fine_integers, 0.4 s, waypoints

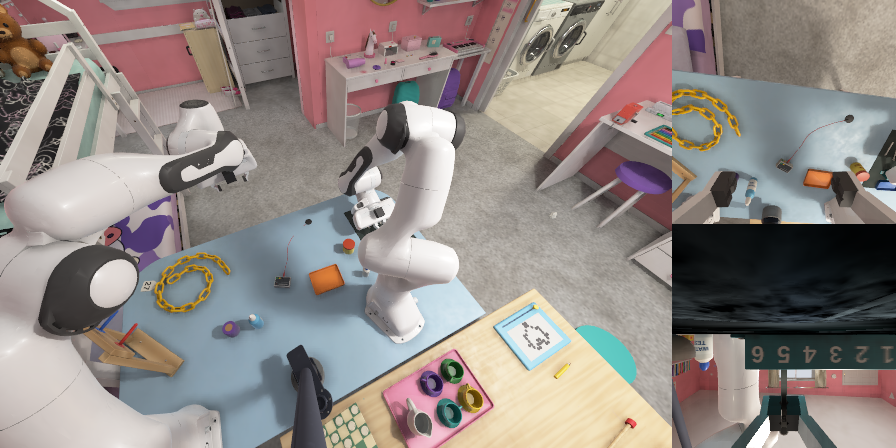R 292 -522 62, -93 11 -35, -12 -99 0, 4. L 619 -63 302, 0 0 -100, 0 -100 0, 80. Camera -98 -39 904, 50 -32 -81, -54 -84 0
29193,-52157,6199,-25240,1508,17433,396,61945,-6264,30165,31412,-11,9,8000

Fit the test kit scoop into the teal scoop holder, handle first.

29189,-52157,5148,-25240,1513,17430,10,61940,-6277,30171,31412,-11,9,8000
